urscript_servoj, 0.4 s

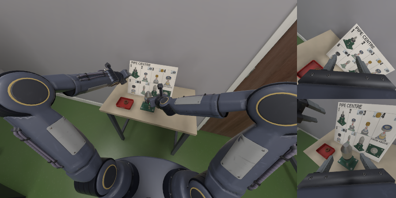R joints -25 28 9 119 50 -22 118, 501 39 203, 73 40 -56, 48 -88 0, 85. L joints 1 18 2 102 -71 9 -89, 623 243 260, 83 -5 -56, 29 -81 51, 60. Torso joints 479. Base. Head 7 48. Camera 50 10 691, 66 8 -75, 12 -99 0
servoj([-0.4410, 0.4811, 0.1488, 2.0795, 0.8709, -0.3833, 2.0630]) # right
rq_move(57) # right
servoj([0.0157, 0.3215, 0.0295, 1.7752, -1.2453, 0.1655, -1.5617]) # left
rq_move(115) # left
set_torso([0.479])
set_base([0.000, 0.000, 0.0000])
set_head([0.1216, 0.8421])

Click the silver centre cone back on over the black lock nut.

servoj([-0.4536, 0.4660, 0.1373, 2.0852, 0.8941, -0.3736, 2.0462]) # right
servoj([0.0152, 0.3217, 0.0284, 1.7751, -1.2469, 0.1649, -1.5608]) # left
set_base([0.000, 0.000, 0.0004])
